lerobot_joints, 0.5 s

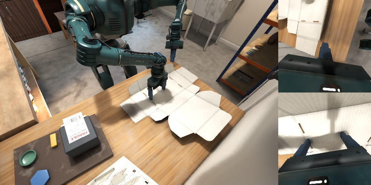R joints 95 22 -109 92 84 -69 71, 504 -64 16, 19 1 -98, -3 100 0, 100. L joints 88 77 -105 135 -115 43 -33, 392 198 50, 43 -42 -80, -87 4 -49, 0. Torso joints 374. Base. Camera 763 -486 610, -43 45 -78, 67 74 5
{"right_j1.pos": 95.0, "right_j2.pos": 21.6, "right_j3.pos": -109.2, "right_j4.pos": 91.8, "right_j5.pos": 83.7, "right_j6.pos": -68.6, "right_j7.pos": 70.6, "right_grip.pos": 91, "left_j1.pos": 87.6, "left_j2.pos": 76.9, "left_j3.pos": -104.6, "left_j4.pos": 134.8, "left_j5.pos": -115.3, "left_j6.pos": 43.3, "left_j7.pos": -33.1, "left_grip.pos": 0, "t1.pos": 374.1, "forward.pos": 0.0, "left.pos": 0.0, "turn_left.pos": 0.0}

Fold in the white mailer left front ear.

{"right_j1.pos": 94.4, "right_j2.pos": 21.4, "right_j3.pos": -110.6, "right_j4.pos": 91.5, "right_j5.pos": 84.2, "right_j6.pos": -66.7, "right_j7.pos": 70.1, "right_grip.pos": 91, "left_j1.pos": 87.8, "left_j2.pos": 64.5, "left_j3.pos": -104.9, "left_j4.pos": 132.3, "left_j5.pos": -122.2, "left_j6.pos": 46.7, "left_j7.pos": -21.2, "left_grip.pos": 0, "t1.pos": 374.7, "forward.pos": 0.0, "left.pos": 0.0, "turn_left.pos": 0.0}
